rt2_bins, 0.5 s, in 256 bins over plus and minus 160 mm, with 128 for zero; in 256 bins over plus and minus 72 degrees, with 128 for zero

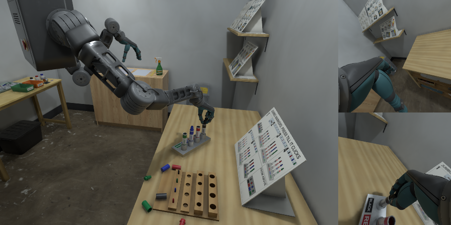R 603 -433 138, -1 0 -100, 93 -36 -1, 8, tips 15 34 124, 24 56 125, 6 58 124, -10 43 56. L 454 70 420, 0 0 -100, -100 0 0, 96, tips 15 12 123, 21 -106 124, 4 -106 125, -13 -107 122. Camera -189 -1026 669, 59 67 -44, 76 -65 2

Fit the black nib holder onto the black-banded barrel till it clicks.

0 128 128 128 128 128 128 177 127 116 129 128 141 129 128 140 129 128 127 132 128 128 128 128 128 128 0 128 128 128 128 128 128 128 128 128 128 128 128
